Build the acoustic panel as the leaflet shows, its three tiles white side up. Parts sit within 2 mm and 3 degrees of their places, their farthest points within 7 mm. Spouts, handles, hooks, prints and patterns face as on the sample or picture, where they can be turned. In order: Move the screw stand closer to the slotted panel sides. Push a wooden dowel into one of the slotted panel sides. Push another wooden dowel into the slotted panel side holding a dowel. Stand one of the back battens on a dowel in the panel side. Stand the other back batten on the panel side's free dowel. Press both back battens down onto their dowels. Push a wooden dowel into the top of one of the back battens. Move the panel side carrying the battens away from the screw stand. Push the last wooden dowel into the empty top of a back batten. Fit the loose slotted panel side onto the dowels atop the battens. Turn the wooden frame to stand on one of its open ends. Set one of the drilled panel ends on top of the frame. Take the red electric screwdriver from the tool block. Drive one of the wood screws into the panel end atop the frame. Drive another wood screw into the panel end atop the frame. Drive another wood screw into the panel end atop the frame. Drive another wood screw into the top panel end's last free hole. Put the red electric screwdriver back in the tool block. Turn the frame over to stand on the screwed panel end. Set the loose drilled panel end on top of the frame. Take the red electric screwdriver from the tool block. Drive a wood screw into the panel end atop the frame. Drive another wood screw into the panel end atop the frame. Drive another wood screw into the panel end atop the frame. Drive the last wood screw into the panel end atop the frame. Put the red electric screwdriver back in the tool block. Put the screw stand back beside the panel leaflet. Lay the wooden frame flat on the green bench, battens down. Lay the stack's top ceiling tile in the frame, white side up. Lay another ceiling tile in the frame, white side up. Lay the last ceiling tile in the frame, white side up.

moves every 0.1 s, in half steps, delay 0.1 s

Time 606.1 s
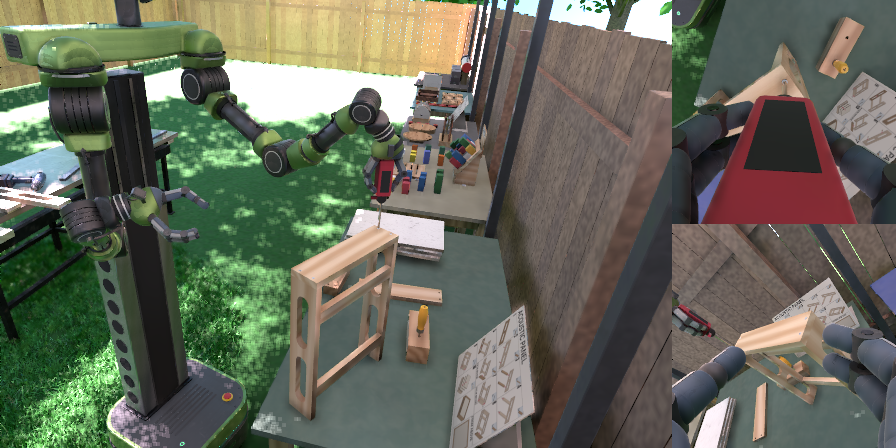C528 R428620474598520494483560422055t500464645i512535646m488535646e346670528 L540622540500600499599500514035t500525643i512473646m488474646e467618578

hold
L502538501
hold
L502540501
hold
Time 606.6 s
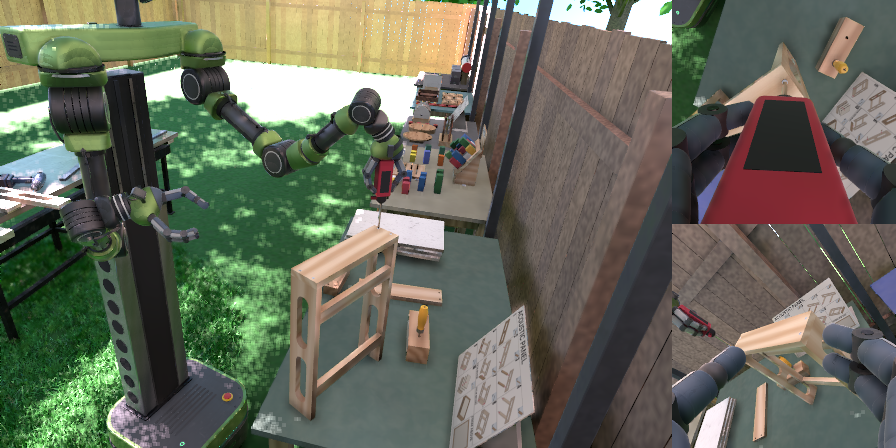C528 R428620474598520494483560422055t500464645i512535646m488535646e346670528 L540622540500600499599500515035t500525643i512473646m488474645e467618578

hold
L502518501
L502496501
L502470501
L499446502
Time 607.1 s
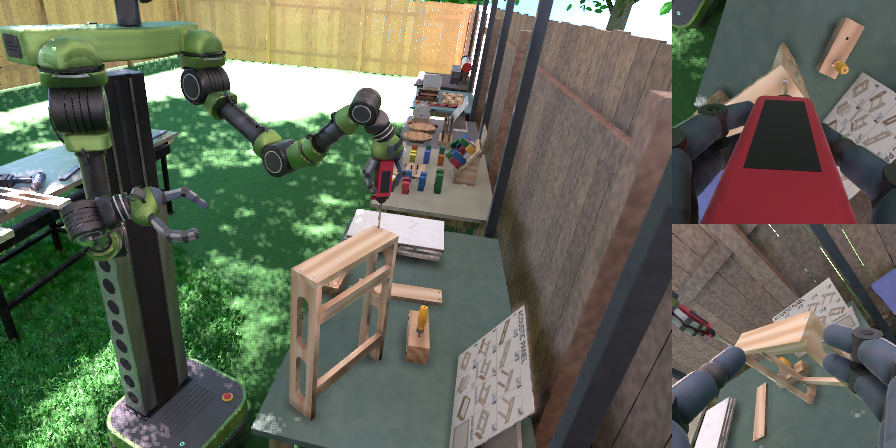C528 R429620473598520494483560422055t500464645i512535646m488535646e346670528 L540622540499600499599501514035t500526643i512473646m488474646e467618578

L497428503
L491424505
L490444504
hold
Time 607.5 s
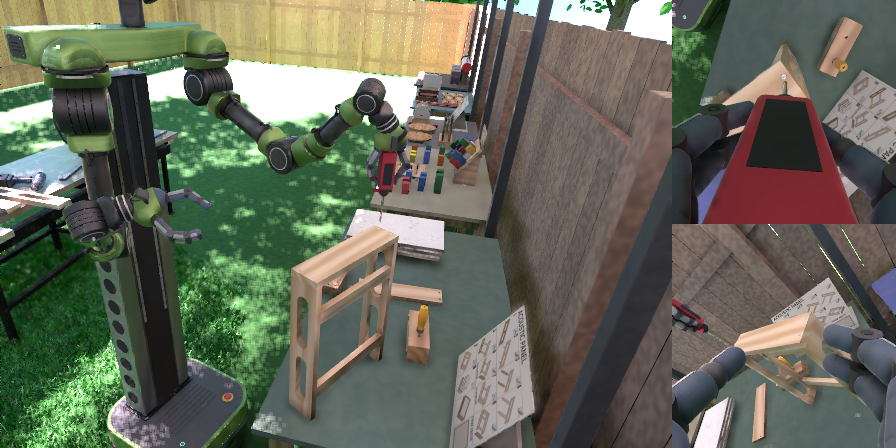C528 R430620473598520494483560422055t500464645i512535646m488535646e346670528 L541613540498600499599502512035t500526643i512474646m488474646e469612577

hold
hold
hold
hold
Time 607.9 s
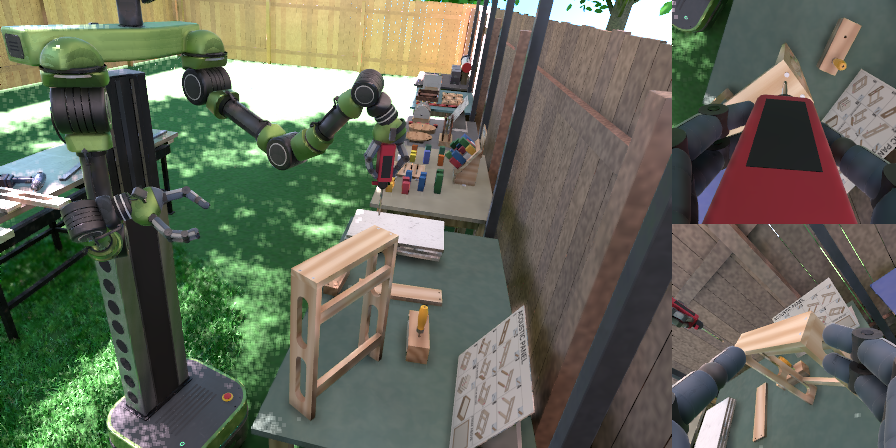C528 R429620473598520494483560422055t500464645i512535646m488535646e346670528 L540611540498600499599502512035t500526643i512474646m488474646e470611576

hold
L496496505 B505501499
B514504497
B524507494
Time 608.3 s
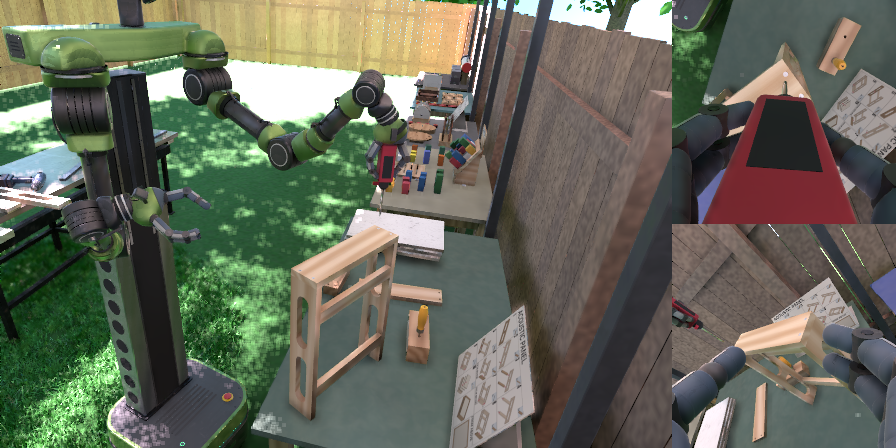C528 R429619473598520494483560422055t500464645i512535646m488535646e348670528 L541610540499600499599501512035t500526643i512474646m488474646e472611576

B534510492
B542511490
B548513489
B551514488
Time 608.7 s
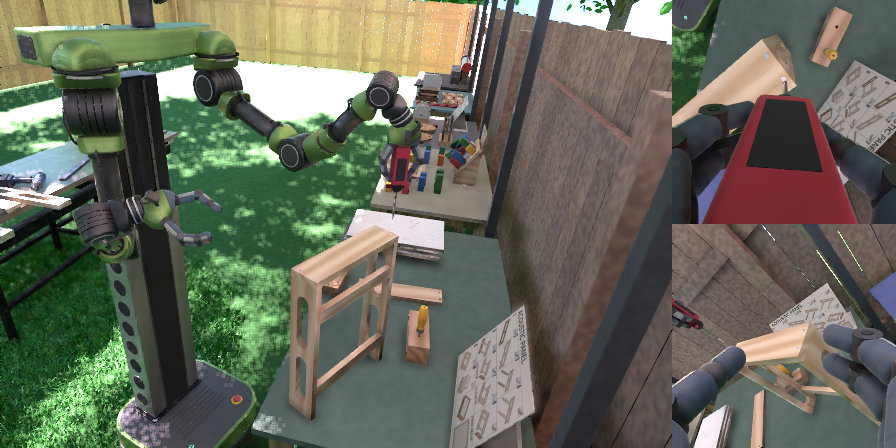C528 R444620467598520492481560422055t500464645i512535646m488535646e363670524 L557611530498600499600502509035t500526643i512474646m488474646e488611569

B552515488
B551514488
B548513488
B544512489
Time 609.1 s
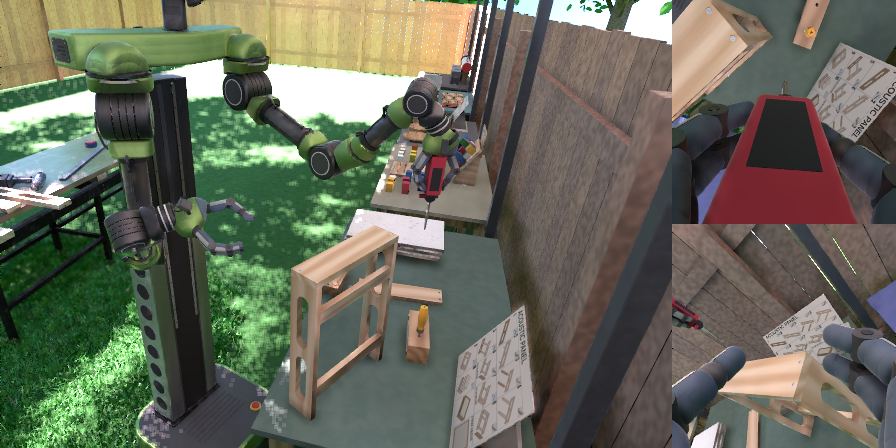C528 R460620460597520489478560423055t500464645i512535646m488535646e382670519 L575611520498600499600502506035t500526643i512474646m488474646e508611559

B537510491
B529508494
B519505496
hold
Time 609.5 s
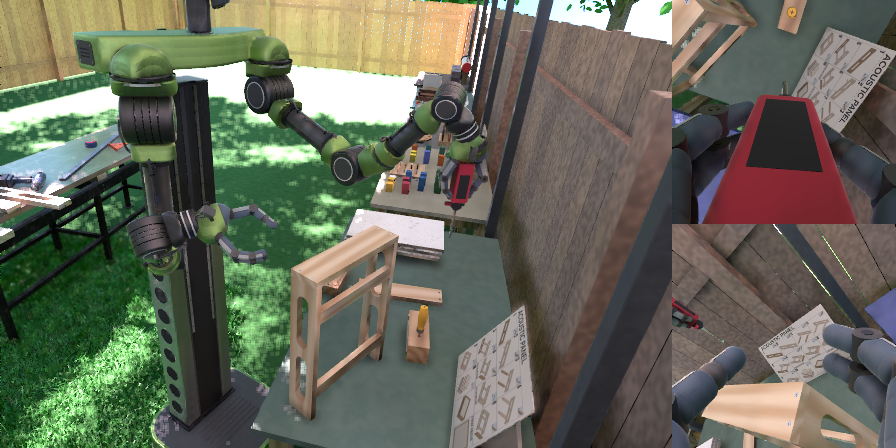C528 R472620454597521486477560423055t500464645i512535646m488535646e393670516 L588612511498600499600502504035t500526643i512474646m488474646e520611553

hold
hold
L492512514 B501500500
L502538522500502500500
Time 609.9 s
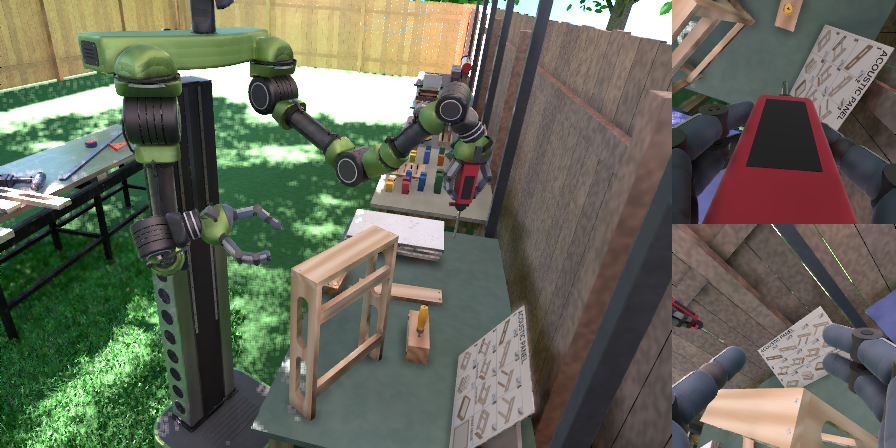C528 R470619454597520486477560423055t500464645i512535646m488535646e393670516 L587610512499600499600501504035t500526643i512474646m488474646e520612553

L509574536
L510596550
L501610565500502500500
L493616575
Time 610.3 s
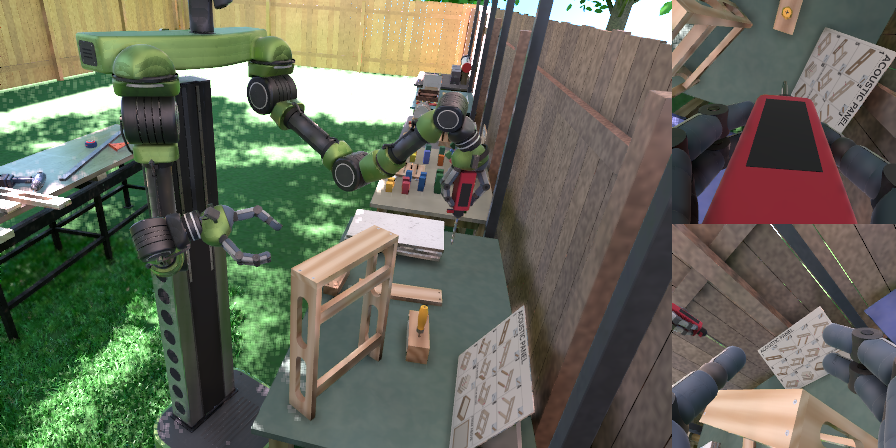C528 R472620453597521486476560424055t500464645i512535646m488535646e394670515 L589621516498600499600502503035t500526643i512474646m488474646e519622558

L490620576
L493624575500502500500
L498626573
L501630572500502500500
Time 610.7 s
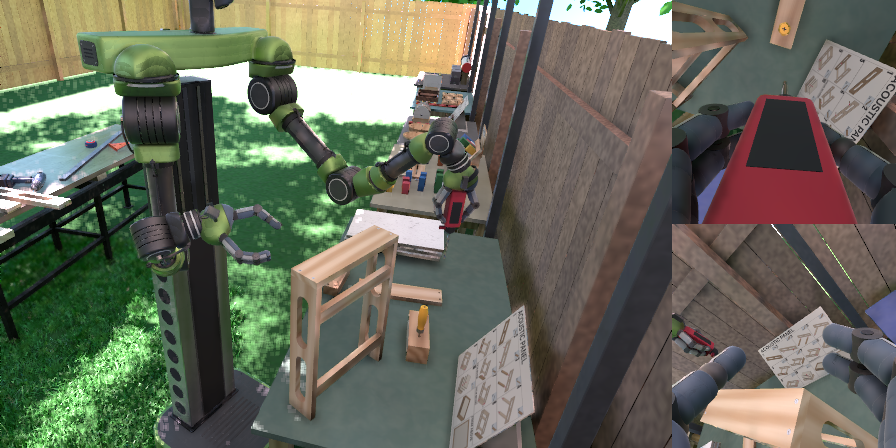C528 R471620454597520486477560423055t500464645i512535646m488535646e394670515 L588642528499600499600501502035t500526643i512474646m488474646e513636568

L501630572
L499628571
L496628572500502500500
L494626571
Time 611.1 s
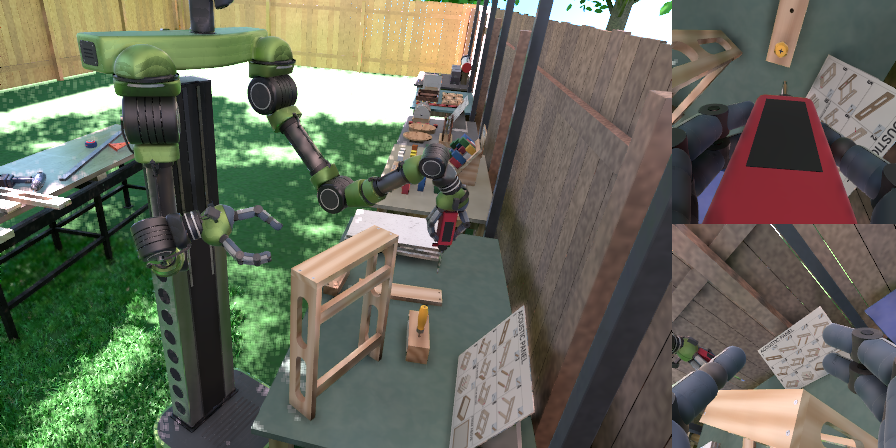C528 R472620453597520486477560424055t500464645i512535646m488535646e394670515 L589660537498600499600502501035t500526643i512474646m488474646e506647578

L494628571
L497628570
L498630568498502499500
L499630566
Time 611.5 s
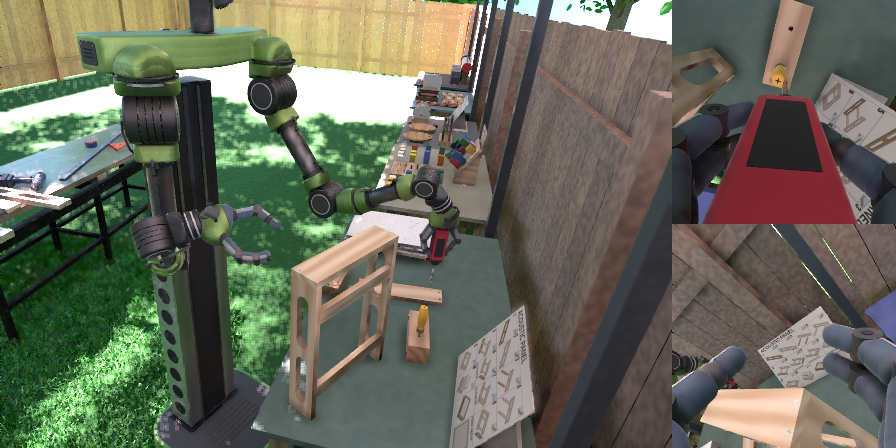C528 R472620454597520486477560423055t500464645i512535646m488535646e394670515 L588680548498600499600502500035t500526643i512474646m488474646e499655586

L497632566m500535485
L496630563501502498500
L496626557
L496616546
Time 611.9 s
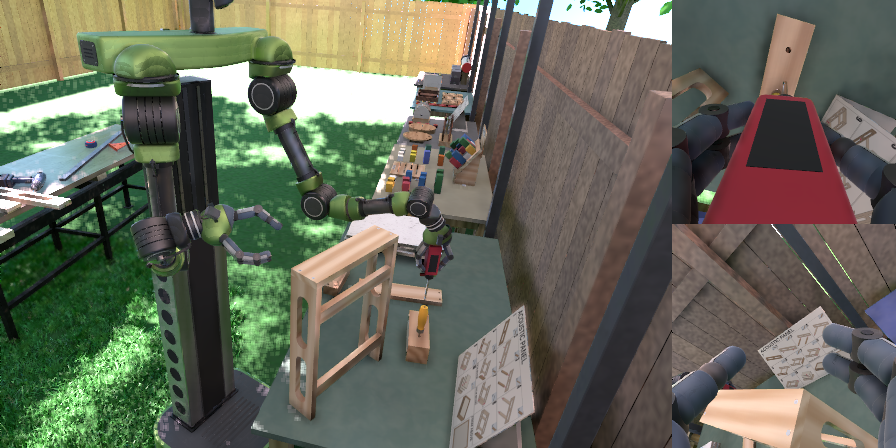C528 R472620454597520486477560423055t500464645i512535646m488535646e394670515 L589700557498600499600502499035t500526643i512474646m488474646e493660592

L497596533
L499574519
L498546510
hold
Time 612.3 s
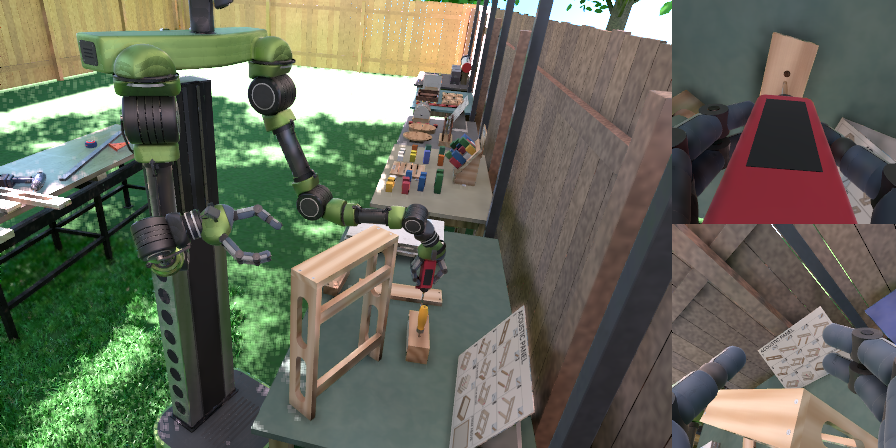C528 R472620454597520486477560423055t500464645i512535646m488535646e394670515 L588715562499600499600501499035t500526643i512474646m488474646e491661594

hold
L497498501
hold
hold
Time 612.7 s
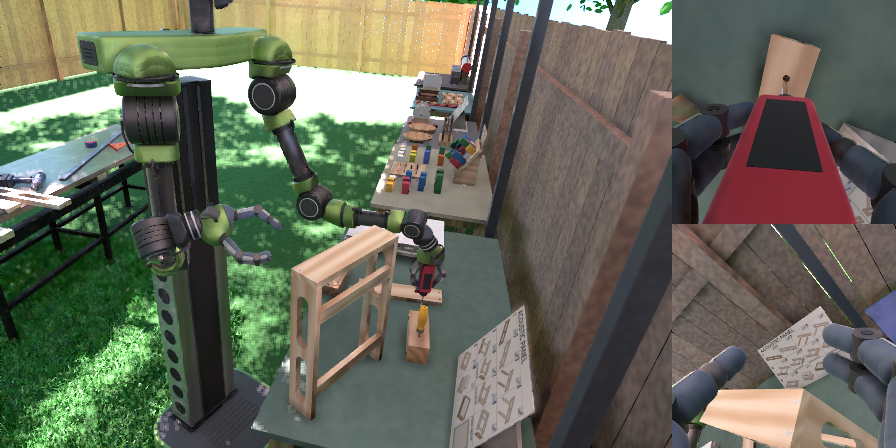C528 R472620454597520486477560423055t500464645i512535646m488535646e394670515 L588717562499600499600501499035t500526643i512474646m488474646e490661595

hold
hold
L498496499
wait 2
L501506498
L501516498
L501524498499500502500
L501528498
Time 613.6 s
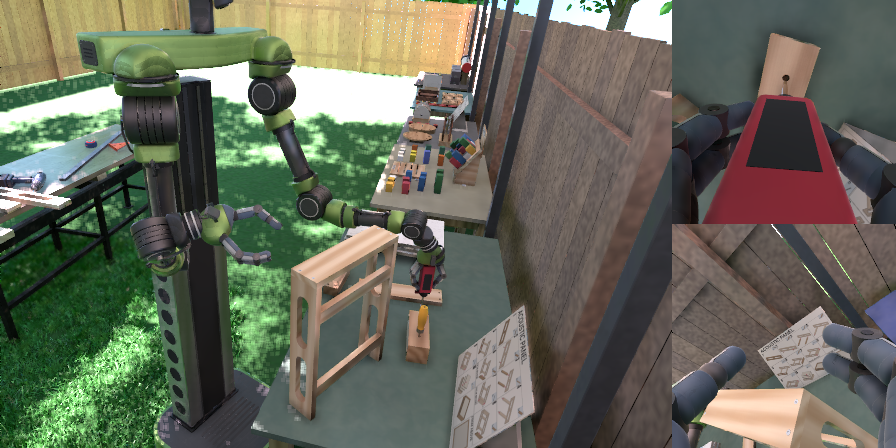C528 R472620454597520486477560423055t500464645i512535646m488535646e394670515 L589719562499600499600501499035t500526643i512474646m488474646e491661594

L500524500
L500522500
hold
L497506501
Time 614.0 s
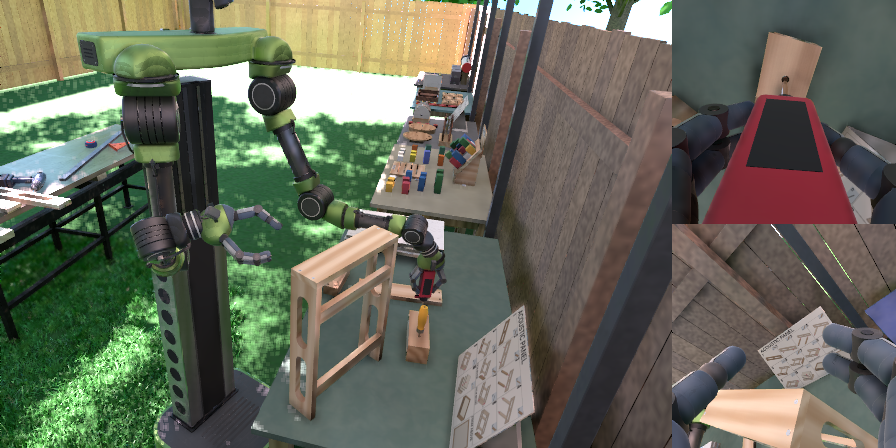C528 R472620454597520486477560423055t500464645i512535646m488535646e394670515 L589723562498600499600502499035t500526643i512474646m488474646e492660594

hold
hold
hold
hold
L497512501
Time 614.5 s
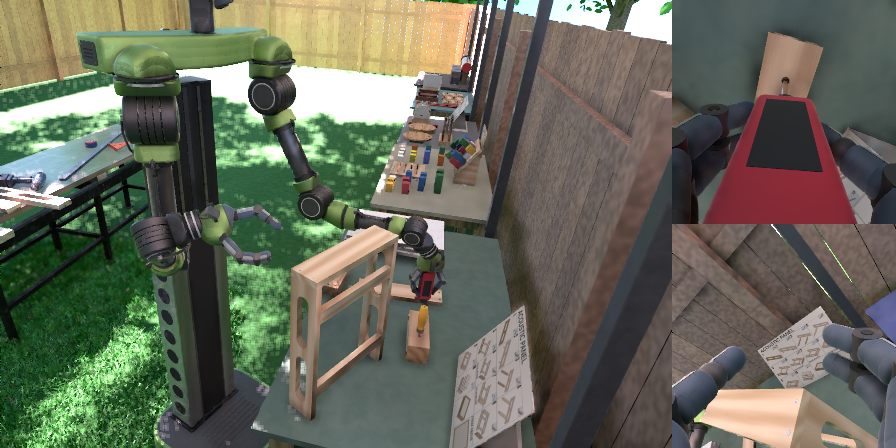C528 R472620454597520486477560423055t500464645i512535646m488535646e394670515 L589724562498600499600502499035t500526643i512474646m488474646e492660594

L497526501
L497542501
L498550499
L496566500
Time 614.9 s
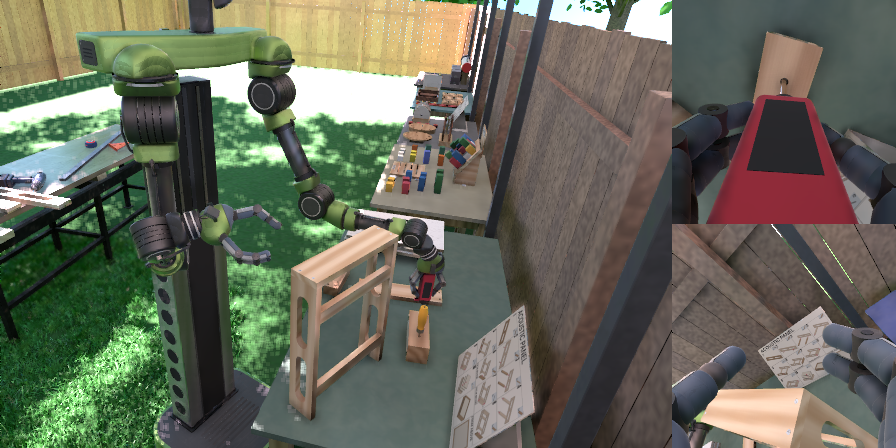C528 R471620454597520486477560423055t500464645i512535646m488535646e394670515 L589728562498600499600502499035t500526643i512474646m488474646e493660593

L495578502
L504548500
L499530502
hold
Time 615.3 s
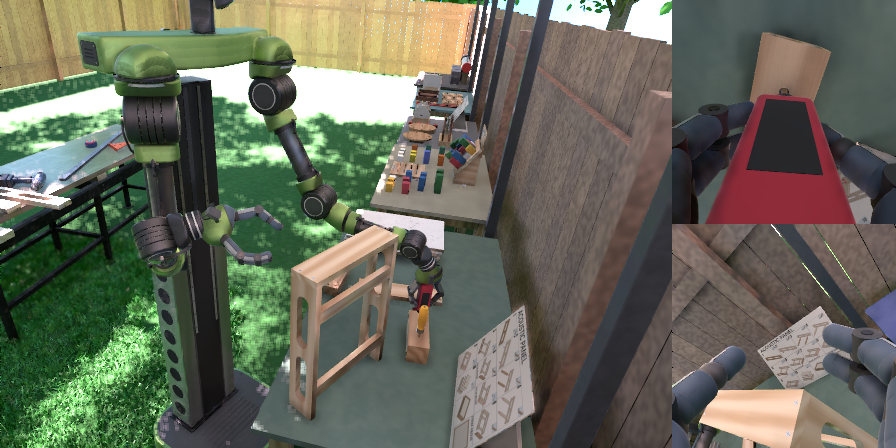C528 R472620454597520486476560423055t500464645i512535646m488535646e394670515 L589737562497600499600503499035t500526643i512474646m488474646e494659593

L495504502
L496500500499500497500
hold
hold
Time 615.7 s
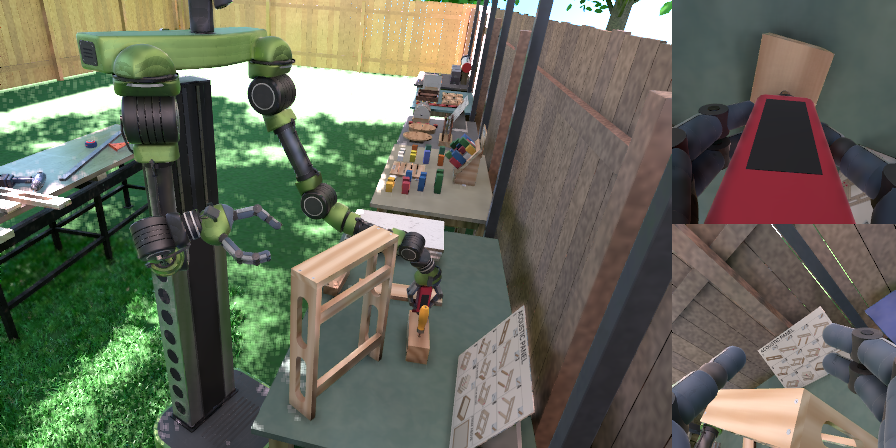C528 R472620454597520486477560423055t500464645i512535646m488535646e394670515 L589738562499600499600501499035t500526643i512474646m488474646e494659593

hold
Lt500468486i500527491m500527491
L497496501t500488497i500510498m500510498
Lt500501500i500499500m500499500
Lt500502500i500498500m500498500
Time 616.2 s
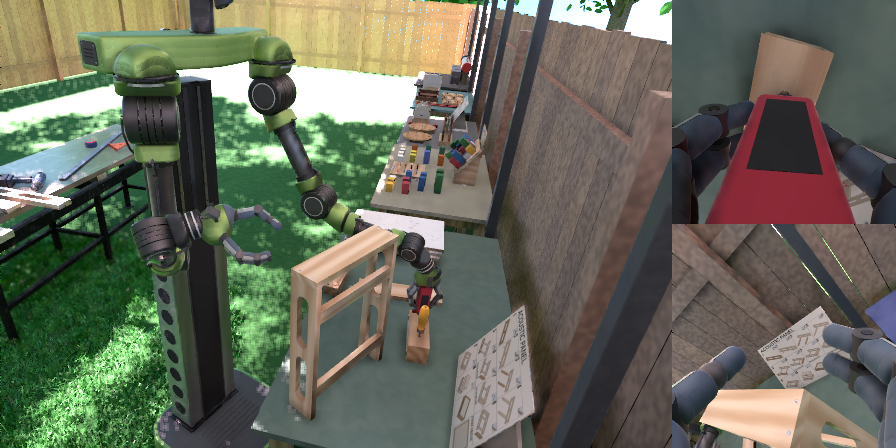C528 R472620454597520486477560423055t500464645i512535646m488535646e394670515 L589738562499600499600501499037t500527644i512473646m488473646e494659593

Lt500502500i500497500m500497500
Lt500503500i500497500m500497500
Lt500511501i500490500m500490500
hold
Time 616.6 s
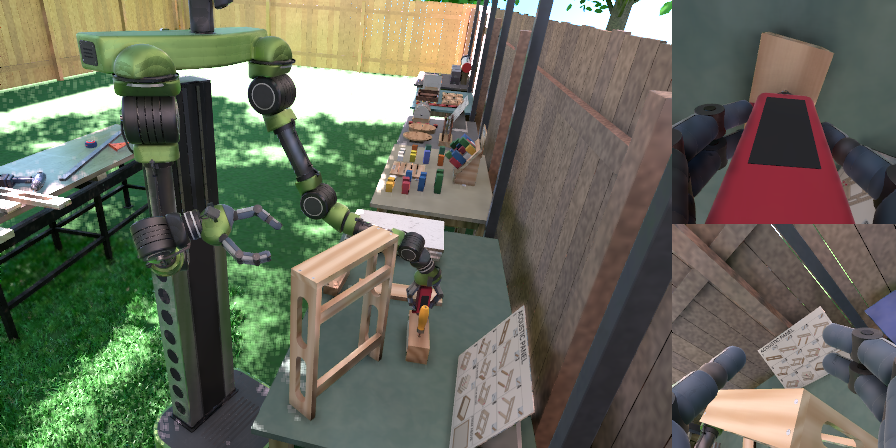C528 R472620454597520486477560423055t500464645i512535646m488535646e394670515 L589738562499600499600501499044t500530644i512469646m488470647e494659593

hold
hold
hold
Lm500499500
hold
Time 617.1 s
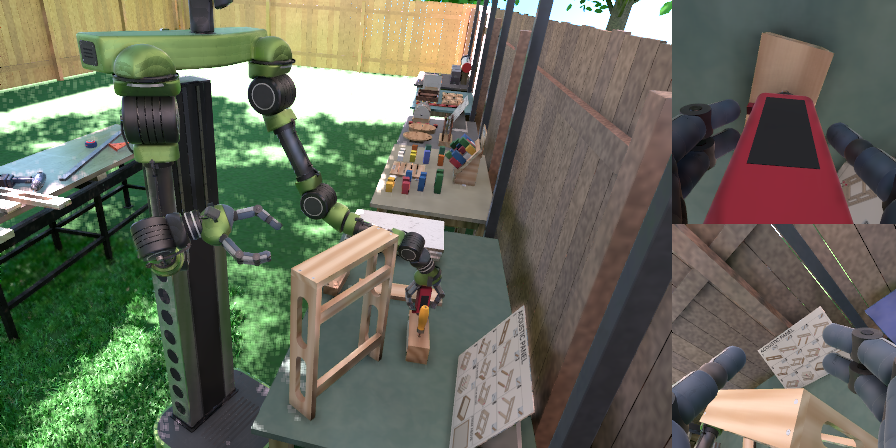C528 R472620454597520486477560423055t500464645i512535646m488535646e394670515 L589738562499600499600501499061t500540645i512461646m488461646e494659593

hold
R500498504494498500500 L497478501
R506496511486496498500 L499456502
R520496530474494496500 L499428502
R537498552465492490500 L499408502
R552504580460492486500 L497396501
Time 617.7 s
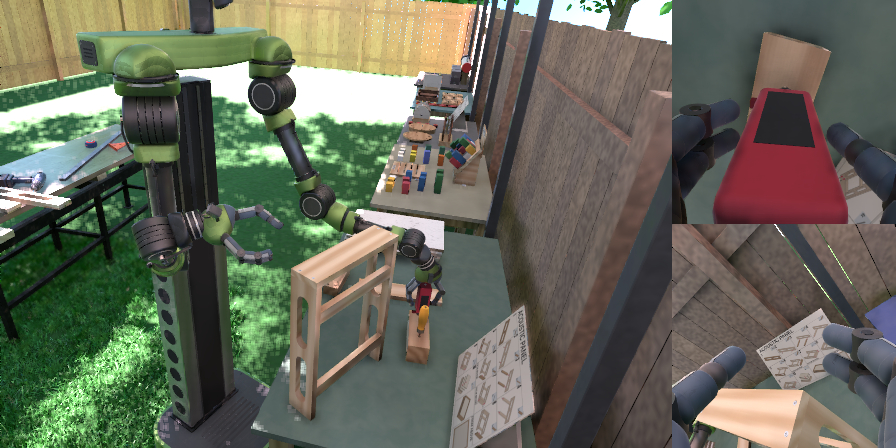C528 R474619457598517487479552417055t500464645i512535646m488535646e393670516 L589730562499600499600501499061t500540645i512461646m488461646e492660594

R559512602459490483500 L495392502
R558524621459490483500 L481394503500502496500
R549532622461490484500 L470404505499504491500
R532530595470492488500 L468430504
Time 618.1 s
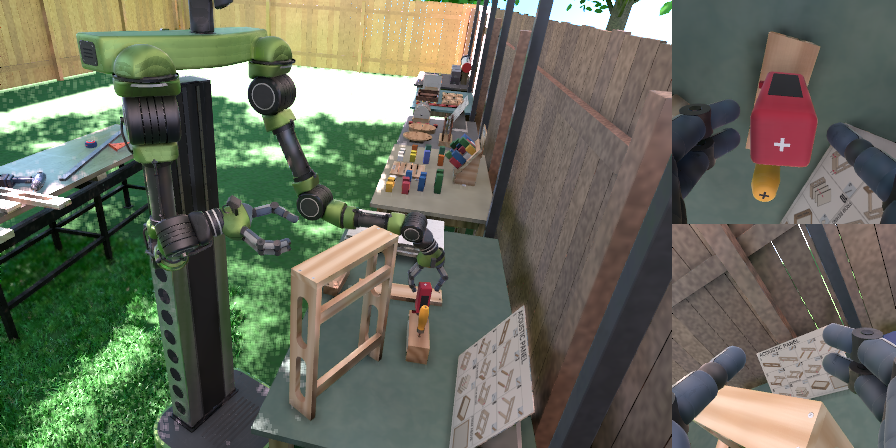C528 R483621470599508488486537408055t500464645i512535646m488535646e387669526 L588716562500600498600500499062t500540645i512461646m488461646e489662595

L477458503
hold
hold
hold
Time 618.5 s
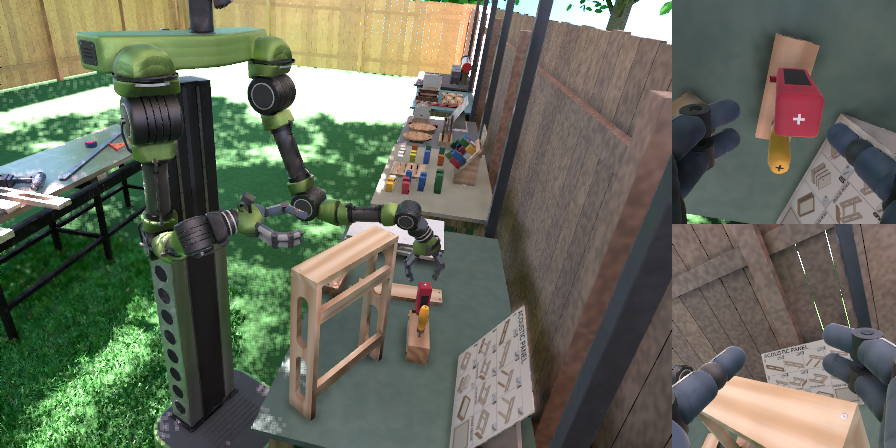C528 R485624480599502490490528405055t500464645i512535646m488535646e383668530 L585709563503600498600497497062t500540645i512461646m488461646e486663596

hold
R501522539489498500500 L455492505497504486500t500497500i500503500m500504500
R502544574478496500500 L408486508496510472500t500491499i500507499m500507499
R498568605470496500500 L367486508494514461500t500497500i500503500m500503500
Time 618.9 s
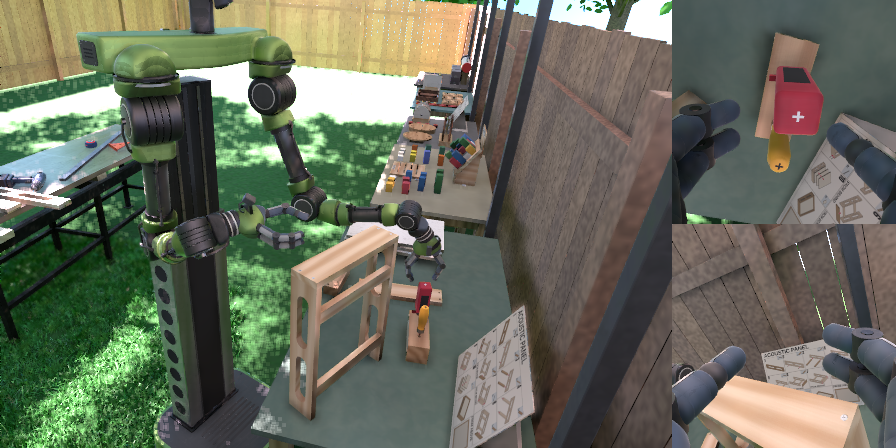C528 R487626481600502491490526404055t500464645i512535646m488535646e380667532 L583709562505600498600495497059t500538645i512462646m488462646e480665598

R485582615465494501500 L349484509492516456500t500489498i500509499m500508499
R474592610464494504500 L344490505490518457500t500502501i500499501m500499501
R466600603464496509500 L347494499489518459500t500503501
R459606594462496513500 L349498489488520461500
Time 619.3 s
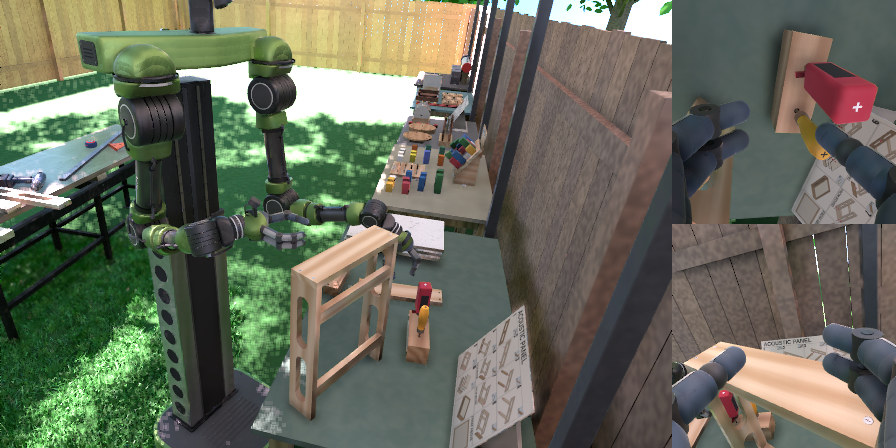C528 R485638498600501492492509401055t500464645i512535646m488535646e365662541 L562707563527596493596473489048t500532645i512467646m488467646e451670610

R452608586463498517500 L351500484489522463500m500498500
R442610578462498519500 L350502475487524464500
R434610572461498521500 L354502466485526468500
R428610565459498522500 L359502453483530473500
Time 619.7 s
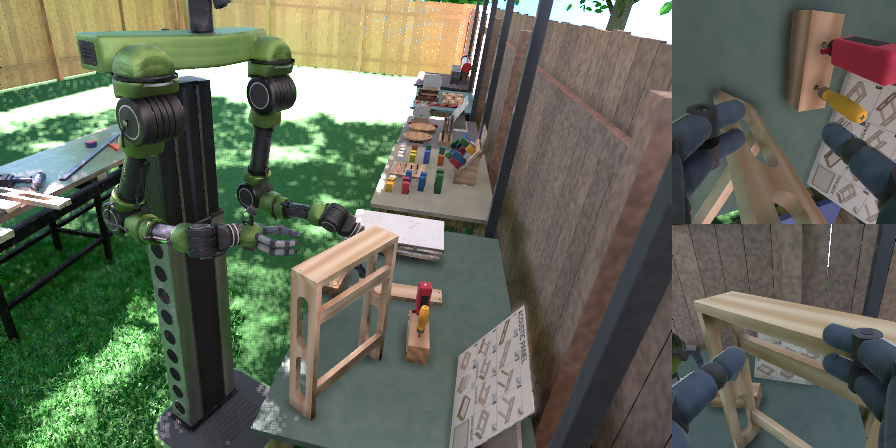C528 R478654511599508492493489401055t500464645i512535646m488535646e348653546 L540707560544588484587454482054t500536645i512465647m488465647e431665628

R428606559458498524500 L371500440481534479500
R435592547459498522500 L398500432479536483500
R447576534460496518500 L428500434480534485500
R462552519466496514500 L457500448483528489500
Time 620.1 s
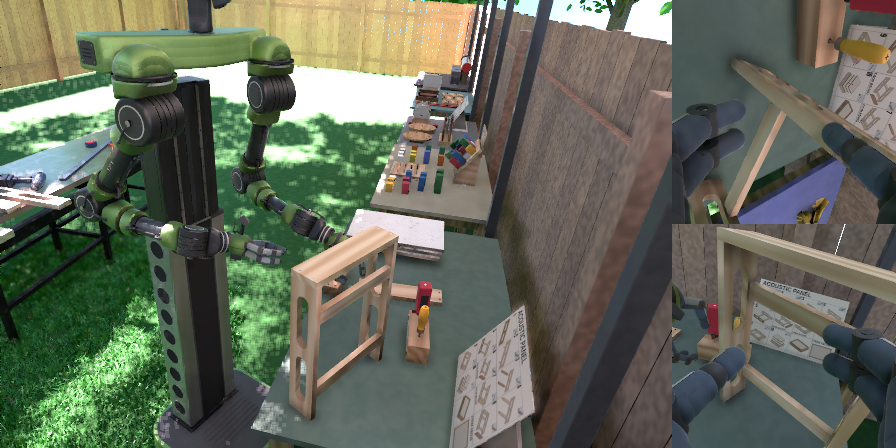C528 R467670520598517490496467406055t500464645i512535646m488535646e332643541 L522707552550580468577442473054t500536645i512465647m488464647e429660642

R476530510473496508500 L477500467487522490500
R488514504482498506500
L496502494
hold
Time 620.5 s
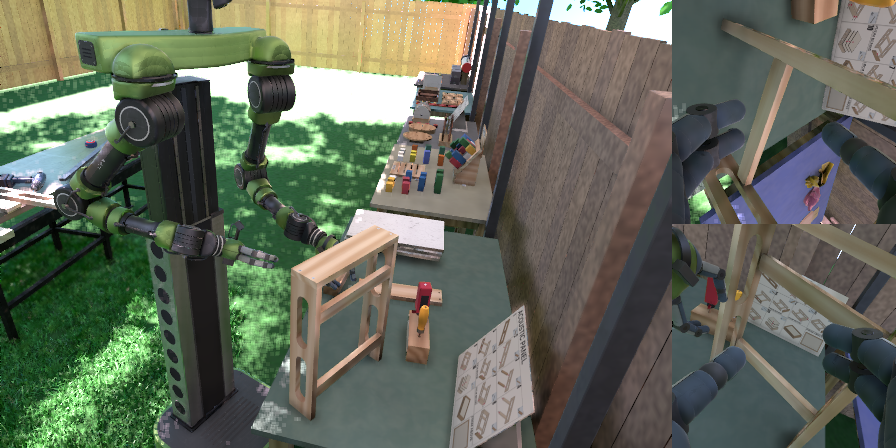C528 R463675522597520490500454411055t500464645i512535646m488535646e328641535 L518707546550575457570436469054t500536645i512465647m488464647e428659644

R500500500
hold
hold
hold
hold
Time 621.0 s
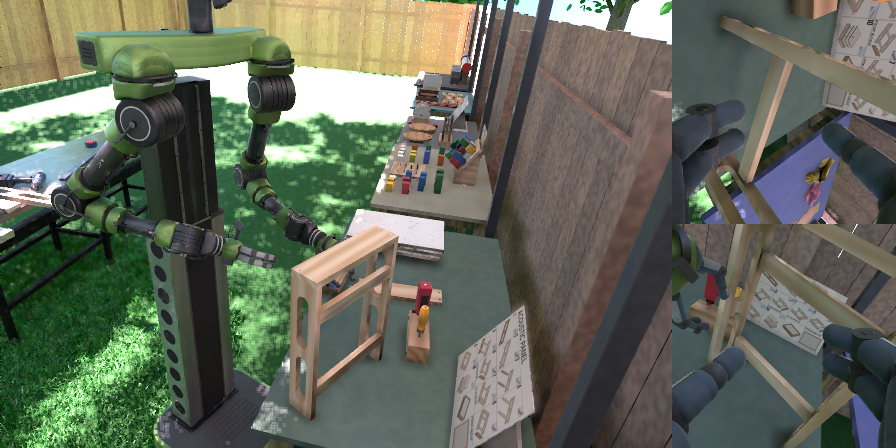C528 R463676522597521489500453412055t500464645i512535646m488535646e328640535 L518707546550575457570436469054t500536645i512465647m488464647e428659644

R503500499
R503502499 L503502499
hold
R503502499
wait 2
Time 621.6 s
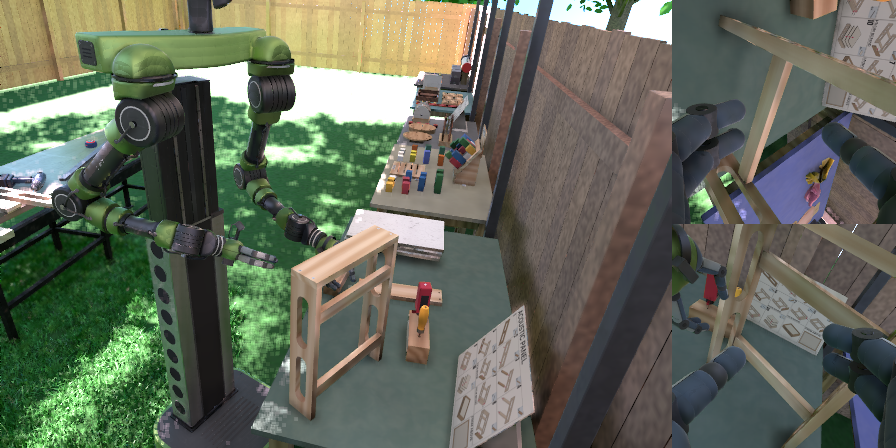C528 R464676521597521489500453412055t500464645i512535646m488535646e328641535 L518707546550575457570436469054t500536645i512465647m488464647e428659643

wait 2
R500508500e499510497 L500508500e500508500
R500524500e499524497 L500524500e500524500
R500544500e501542498 L500544500e500542500
R500562500e502554501 L500562500e501554498
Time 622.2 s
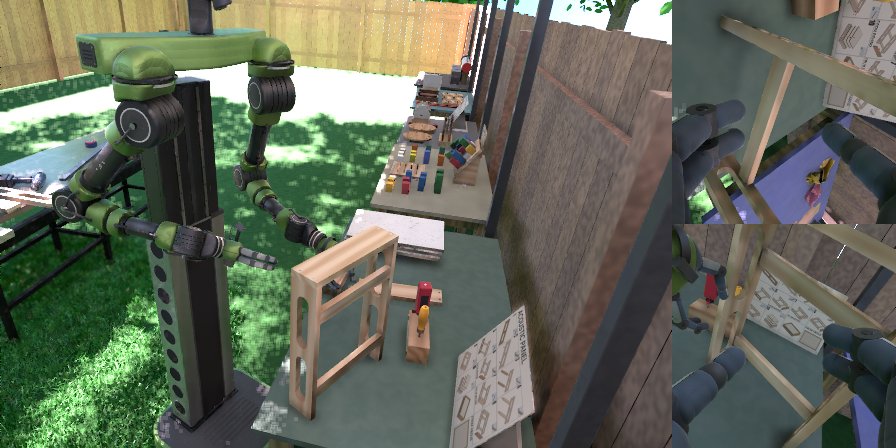C528 R464679521597521489500453412055t500464645i512535646m488535646e328643535 L518710546550575457570436469054t500536645i512465647m488464647e428662643

R500568500e502560501 L500568500e501560498
R500568500e502562501 L500566500e500560500
R501564498e501562498 L500566500e500560500
R501560498e500560500 L500560500e500560500
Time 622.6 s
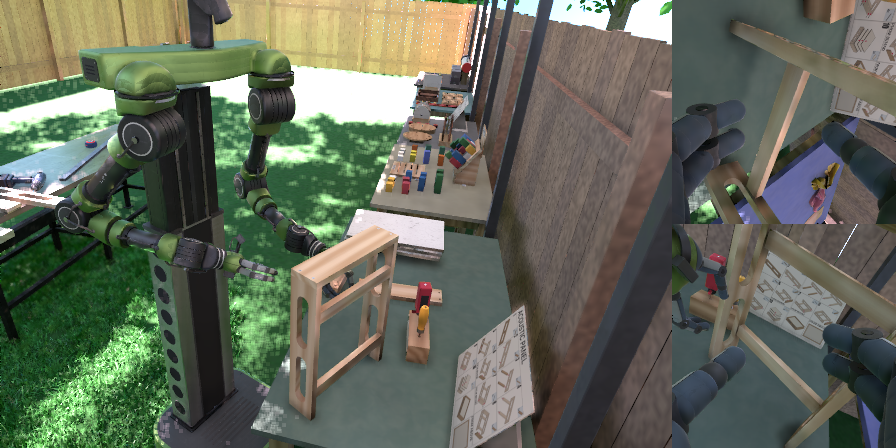C528 R464689521597521489500453412055t500464645i512535646m488535646e328653535 L518720546550575457570436469054t500536645i512465647m488464647e428671643

R500552500e500560500 L500554500e499560502
R500536500e498548499 L500536500e499550502
hold
hold
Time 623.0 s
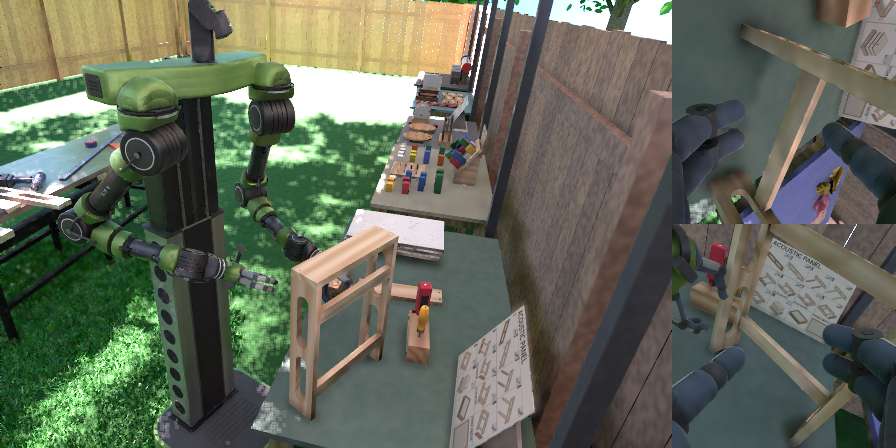C528 R464695521597521489500453412055t500464645i512535646m488535646e328660535 L518727546550575457570436469054t500536645i512465647m488464647e428679644

hold
hold
L502502501501500498500
R503504499493504501500 L502500501500500496500
R504510500486508503500 L501498498497502492500
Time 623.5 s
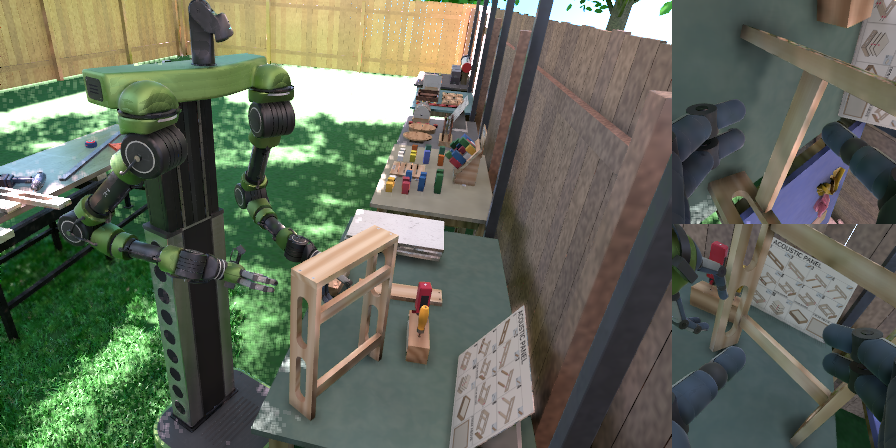C528 R464696521597521489500453412055t500464645i512535646m488535646e328661534 L518727546550575457569435469054t500536645i512465647m488464647e428679644

R509518499476512505500 L497492497495502487500
R512526496470514505500 L495484491491504481500
R519532495466514503500 L491470485488504476500
R528540494464516503500 L489456480487506473500
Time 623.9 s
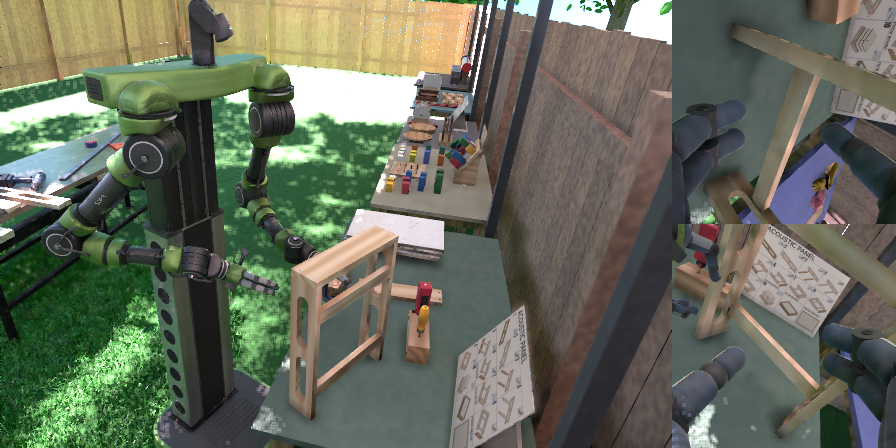C528 R465700521595522480497441419055t500464645i512535646m488535646e327662511 L518725545556569453563429470054t500536645i512465647m488464647e429679646

R537552494461518501500 L487440475486506471500
R544566492458520502500 L486430471484506470500
R552578489454522502500 L487422469484506470500
R558588485453524504500 L487418464484506470500
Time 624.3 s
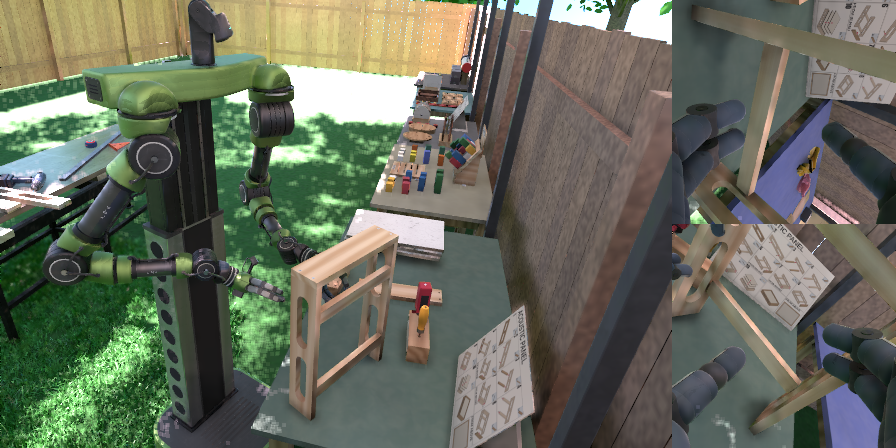C528 R471709520593518468492425434055t500464645i512535646m488535646e339669494 L516715541564556447551418474054t500536645i512465647m488464647e433678649

R561594484450524505500 L486414462485506468500
R561598482450524505500 L486414460485506468500
R563600483450524505500 L486414460485506468500
R564602481450524505500 L489414459485506468500
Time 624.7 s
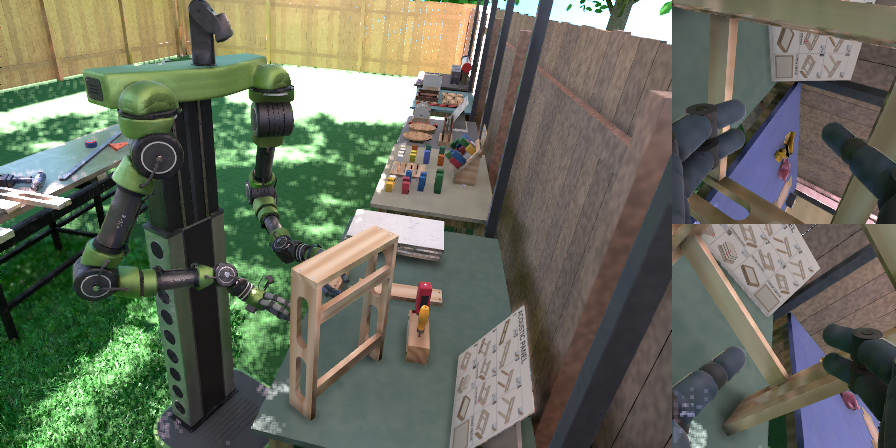C528 R480724517588510453487411457055t500464645i512535646m488535646e355679496 L514702535570541442536409479054t500536645i512465647m488464647e437679650

R567602480452524506500 L492416456483506467500
R567600478451524508500 L498418454484506470500
R571598475451522508500 L504424450484506470500
R572596471451522508500 L511432446485506472500
